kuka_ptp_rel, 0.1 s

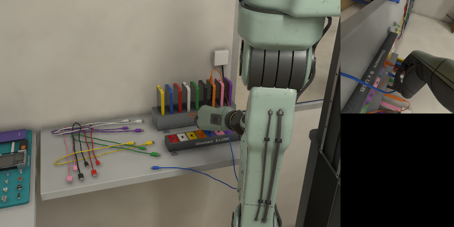R joints 101 -5 116 54 -57 -127, 121 -546 939, -8 -93 -36, 99 -11 4, 0, tips 23 48 129, 25 62 131, 8 54 75, -14 52 68. Torso joints 645. Camera 285 672 1612, -2 -88 -47, -100 2 -1

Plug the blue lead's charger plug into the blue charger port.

PTP_REL {A1 2.00, A2 2.20, A3 -2.30, A4 3.67, A5 -5.69, A6 -3.23}
SET_thumb({thumb_x 0.4, thumb_y 2.1, thumb_z -2.1})
SET_index({index_x 0.8, index_y -1.6, index_z -2.1})
